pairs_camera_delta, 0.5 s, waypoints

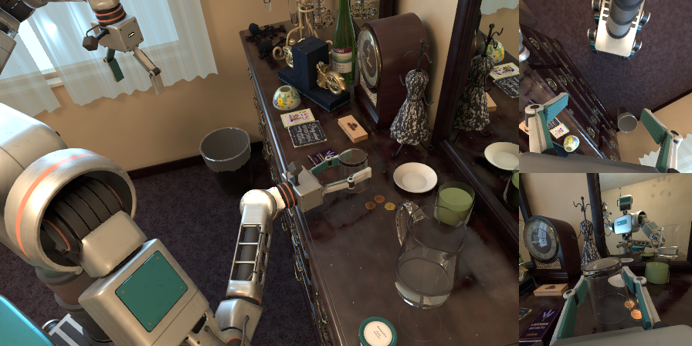R 238 -20 1033, 90 -38 20, 39 52 -76, 73. L -305 -220 1051, 15 70 70, -81 -32 49, 144. Camera 1705, -15 -70 -70

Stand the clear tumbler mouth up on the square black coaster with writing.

R: position x=-36 y=-74 z=+25 rotation rx=-42.2 ry=+19.0 rz=-5.9 grip=-10 | L: position x=+0 y=+0 z=+0
